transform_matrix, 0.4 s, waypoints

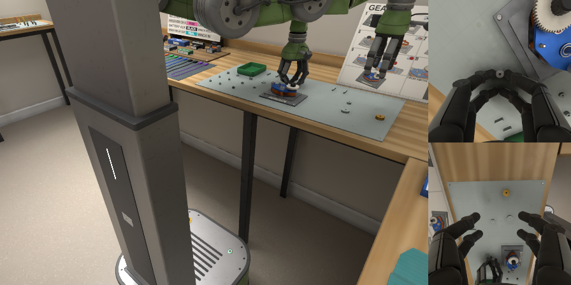R 463 -402 992, 0 1 -100, -100 0 0, 66, tips 18 -41 147, 18 41 147, -18 41 147, -18 -41 147. L 511 -126 869, 0 0 -100, -81 59 0, 13, tips 19 14 147, 18 -14 147, -18 -9 146, -18 7 145. Base. Camera -403 -530 1246, 63 55 -55, 64 -77 -2
right matrix: 0.001 -1.000 0.002 0.463 -1.000 -0.001 0.005 -0.402 -0.005 -0.002 -1.000 0.992; gripper: 0.066; thumb: 0.018 -0.041 0.147; index: 0.018 0.041 0.147; middle: -0.018 0.041 0.147; ring: -0.018 -0.041 0.147
left matrix: -0.587 -0.809 0.001 0.511 -0.809 0.587 -0.003 -0.126 0.002 -0.003 -1.000 0.869; gripper: 0.013; thumb: 0.019 0.014 0.147; index: 0.018 -0.014 0.147; middle: -0.018 -0.009 0.146; ring: -0.018 0.007 0.145
base: 0.000 0.000 0.000

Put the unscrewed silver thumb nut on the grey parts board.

right gripper: 0.067
left matrix: -0.586 -0.811 0.001 0.511 -0.811 0.586 -0.002 -0.126 0.001 -0.002 -1.000 0.869; gripper: 0.028; thumb: 0.019 0.023 0.147; index: 0.018 -0.023 0.147; middle: -0.018 -0.019 0.147; ring: -0.018 0.018 0.146
